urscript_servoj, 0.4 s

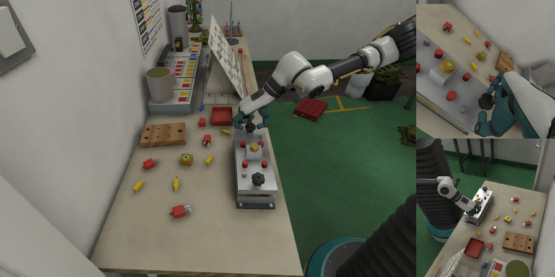R joints -12 45 96 28 -49 28, 402 -492 83, 0 0 -100, 96 -27 0, 25, tips 16 19 107, 16 75 107, 6 44 74, -10 41 66, -22 40 59. Torso joints 443. Base. Camera 696 -2 550, -22 -71 -67, -94 33 -4
servoj([-0.2049, 0.7930, 1.6820, 0.4903, -0.8474, 0.4820])
rq_move(189)
set_thumb([0.016, 0.019, 0.107])
set_index([0.016, 0.075, 0.107])
set_middle([0.006, 0.044, 0.074])
set_ring([-0.010, 0.041, 0.066])
set_little([-0.022, 0.040, 0.059])
set_torso([0.443])
set_base([0.000, 0.000, 0.0000])

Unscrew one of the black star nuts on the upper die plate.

servoj([0.0149, 0.4820, 1.5828, -0.1271, -1.3598, 1.2404])
rq_move(188)
set_ring([-0.010, 0.040, 0.065])
set_little([-0.021, 0.039, 0.059])
